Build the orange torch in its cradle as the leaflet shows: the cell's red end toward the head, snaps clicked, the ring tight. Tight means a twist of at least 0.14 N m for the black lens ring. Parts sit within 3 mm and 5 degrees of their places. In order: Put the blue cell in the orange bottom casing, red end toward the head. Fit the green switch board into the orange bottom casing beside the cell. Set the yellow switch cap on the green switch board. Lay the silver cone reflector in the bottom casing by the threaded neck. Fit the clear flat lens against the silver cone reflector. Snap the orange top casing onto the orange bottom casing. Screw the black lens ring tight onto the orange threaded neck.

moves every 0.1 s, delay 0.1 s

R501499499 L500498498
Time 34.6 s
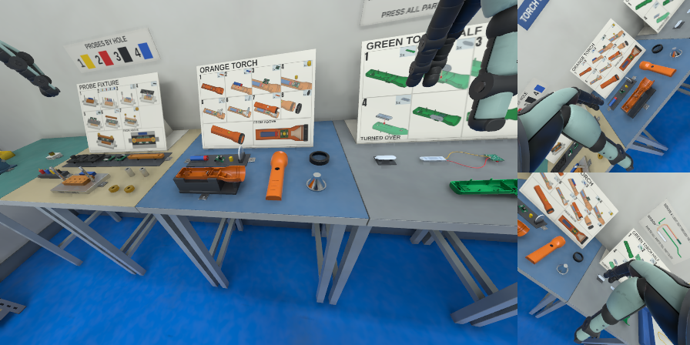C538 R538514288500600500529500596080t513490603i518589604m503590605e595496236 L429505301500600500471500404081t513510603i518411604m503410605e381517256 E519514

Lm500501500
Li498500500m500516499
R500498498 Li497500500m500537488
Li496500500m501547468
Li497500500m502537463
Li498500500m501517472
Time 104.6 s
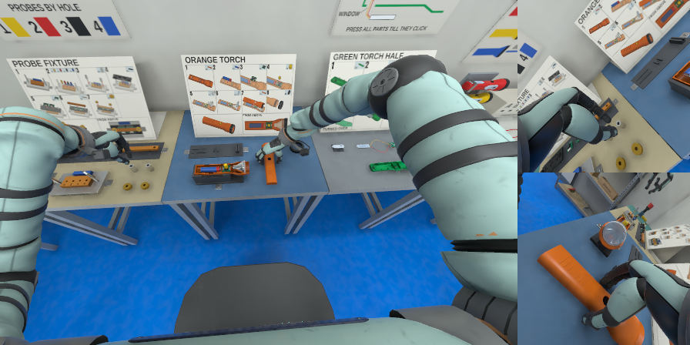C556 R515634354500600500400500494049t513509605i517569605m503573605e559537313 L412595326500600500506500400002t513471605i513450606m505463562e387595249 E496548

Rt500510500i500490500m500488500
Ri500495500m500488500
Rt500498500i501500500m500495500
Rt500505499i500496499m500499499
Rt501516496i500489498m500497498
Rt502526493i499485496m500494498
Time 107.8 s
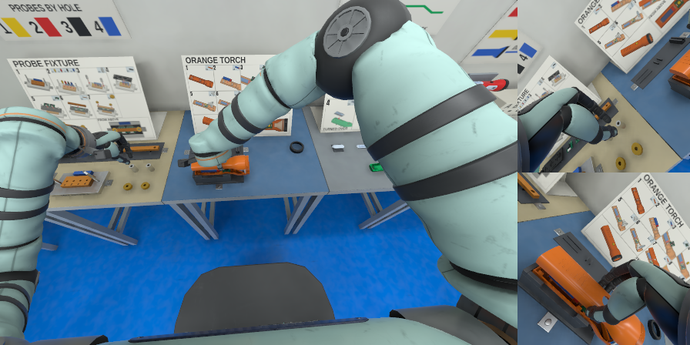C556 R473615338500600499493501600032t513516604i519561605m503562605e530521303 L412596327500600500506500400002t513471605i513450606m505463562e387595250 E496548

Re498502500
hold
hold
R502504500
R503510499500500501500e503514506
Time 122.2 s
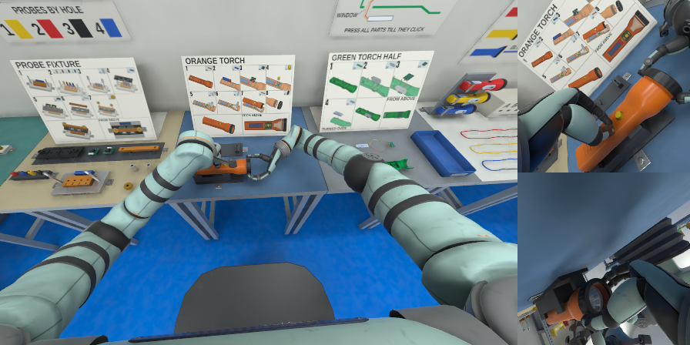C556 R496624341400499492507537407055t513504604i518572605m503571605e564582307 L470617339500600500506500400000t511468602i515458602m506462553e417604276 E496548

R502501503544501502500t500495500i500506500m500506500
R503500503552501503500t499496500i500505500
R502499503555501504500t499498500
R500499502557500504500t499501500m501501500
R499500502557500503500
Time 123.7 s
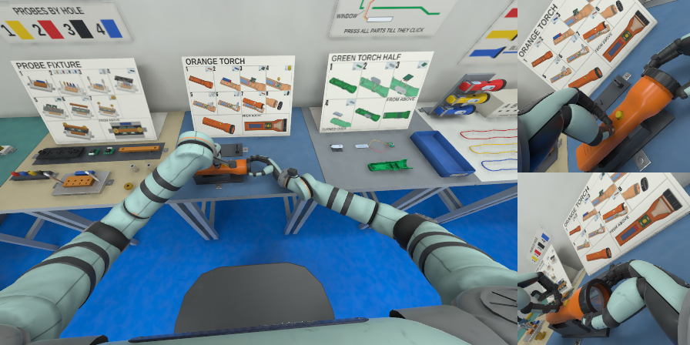C556 R496624342400501493493515599054t513506604i518573605m504573605e596603279 L470617339500600500506500400000t512467602i515458602m506462553e417604275 E496548

R499502502445500497500t501517499i499488500m500495500
R499502502443500495500t501517498i499487499m500493499e504455538
R499502503443500495500
R499502502443500495500t500518498
R499501502443499496500t500520498i499490499 Lt502492498
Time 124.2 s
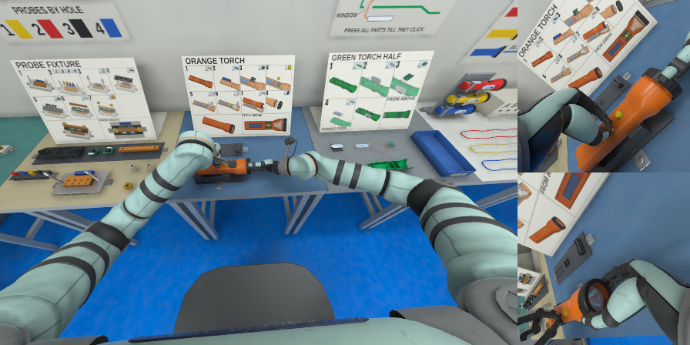C556 R496624342400500494497591542052t514506604i518570605m504570605e599585295 L470617339500600500506500400000t512467602i515458602m506462553e417604276 E496548

R499501501443499496500
R499500502443499496500
R499500502444499496500t500514499i499492500m500497500
R498501501444500496500t500505500i500497500m500499500
R498500501447500496500t501499500i501500500m501500500
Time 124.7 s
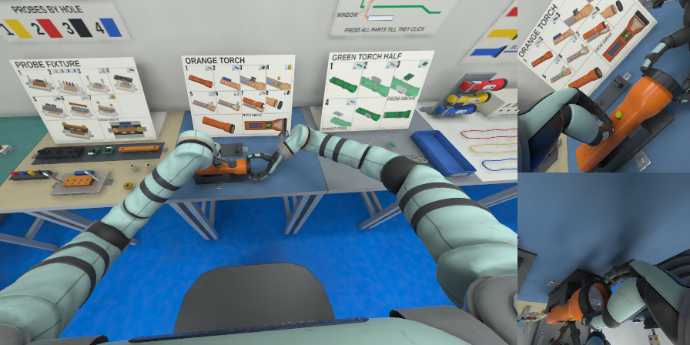C556 R496624342400500493504579439052t513506604i518570605m504571605e582580305 L470617339500600500506500400000t512468602i515458602m506462553e417604275 E496548

R499499502465500498500t501498500i500501500m500501500
R498500502490500500500t501498500i500502500m500502500
R499502501520499501500t500497500i499501500m500502500
R500502501544499502500t500495500i500505500m500505500
R501501502555500503500t499497500i500505500
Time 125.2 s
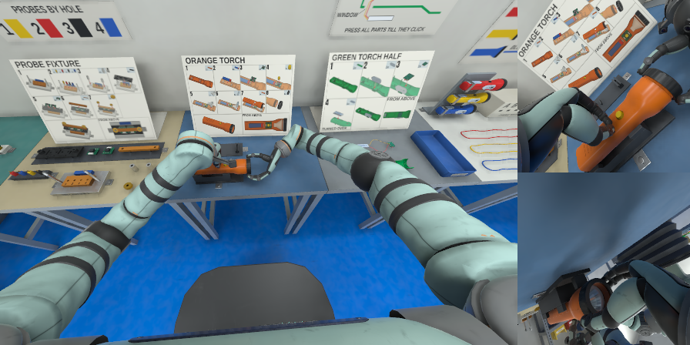C556 R496624341400500493506550414057t514503604i518573605m504573605e571580307 L470617339500600500506500400000t512468602i515458602m506462553e417604275 E496548

R501500502558500504500
R500499502558500504500t499500500
R499500503557500504500
R500501503557501504500m500501500
R500502503557501504500e520515479
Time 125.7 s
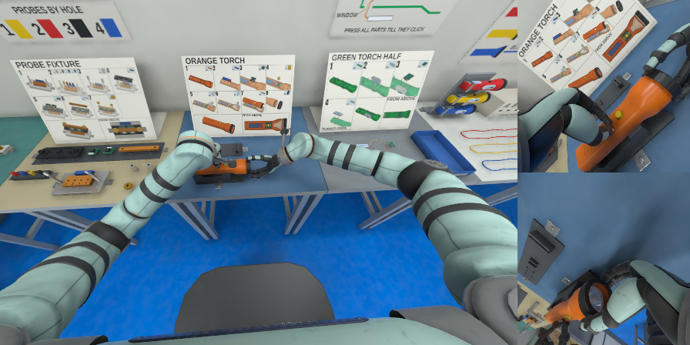C556 R496624342400501493501600503063t513500604i518578605m503574606e594580300 L470617339500600500506500400000t512467602i515458602m506462553e417604276 E496548

R499501502557499505500m500506499 Lt502493498
R498500500557499505500t500503500i500497500m500497499 Li501502500
R498499500558500505500t500506500i500495500m500495500
R500500501554500505500i500495500
R500501500535500503500t500505500i500495500m500495500 Lt502492498i500502499
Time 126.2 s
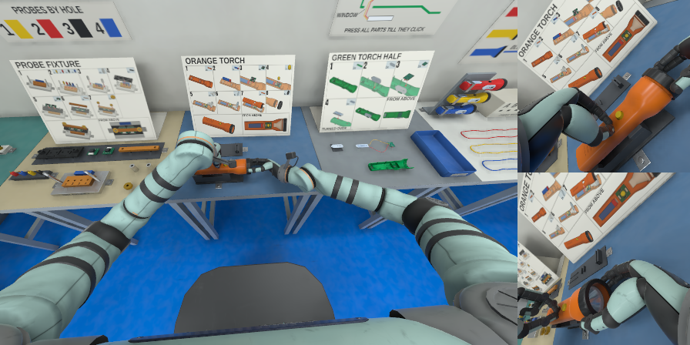C556 R496624342400501493494544590059t513503604i518576605m503574605e598598283 L470617339500600500506500400000t512467602i515458602m506462553e417604275 E496548

R499501501511501502500t500501500i499499500m500499500
R499500502481501500500t500505500i499496500m500499500
R499500502456500498500t500512500i499492500m500497500e512473521
R498500502445500496500t501518499i500489500m500495499
R499501502443500496500t502517499e504451541 Lt502491498i500503499
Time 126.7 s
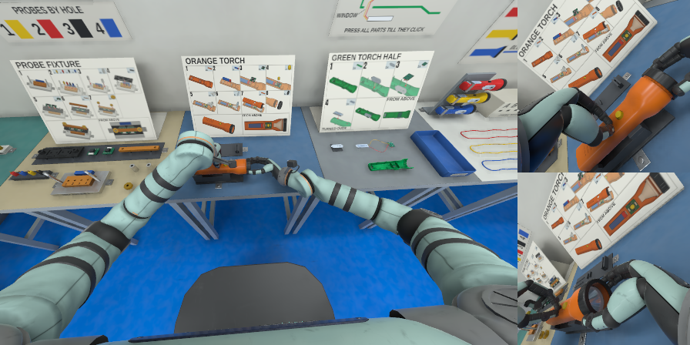C556 R496624342400500494494546589053t512506604i517572605m503572605e598599283 L470617339500600500506500400000t512467602i515458602m506462553e417604276 E496548

R500502503443500495500t502518498i500489499m500493499
R499501503443499495500
R499500502442499496500t502519498m500495499
R499501502442499496500 Lt501505503i498492503m500501507
R498500503443499496500 Lt501507503i498491503
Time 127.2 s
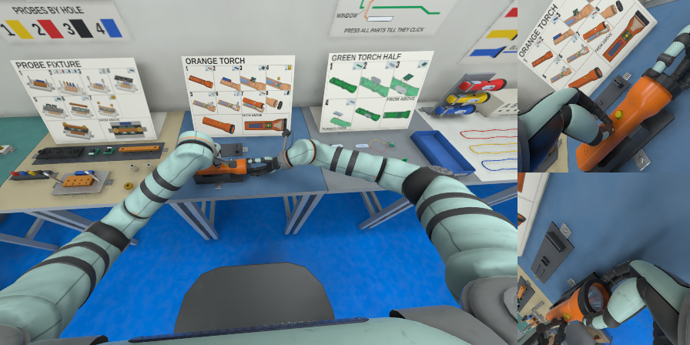C556 R496624342400500494500600500051t512506604i518570605m504570605e595581299 L470617339500600500506500400000t512467602i515458602m506462553e417604276 E496548

R498500502443500496500t502514499i499493500m500497500 Li499493502
R498501502443500496500t501505500i500498500m500499500 Lt502507503i499493502
R499501502447500496500t500499500i501500500m501500500 Li499493502m500500502
R498500502466500497500t501499500i500501500m500501500 L498513501i499493502
R498500503490500499500t501498500i500502500m500502500 Lt502507502i499493502
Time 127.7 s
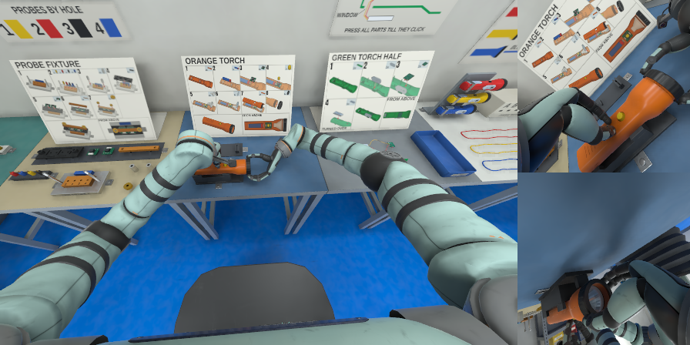C556 R496624341400500494506548412053t511505604i518571605m503571605e571580307 L470617339500600500506500400000t512470604i514453604m506463560e417604275 E496548

R499501502520500501500t501497500i500502500m500502500 L499513500i499493502m500500501
R500501501544500503500t501495500i500505500m500506500 Lt501507502i498493502m500500501
R501500501554500503500t500497500m500506500 L500512500i498492502
R501500501557500503500m500504500 Lt501507502i498491502
R500499501558500504500m500501500e540506481
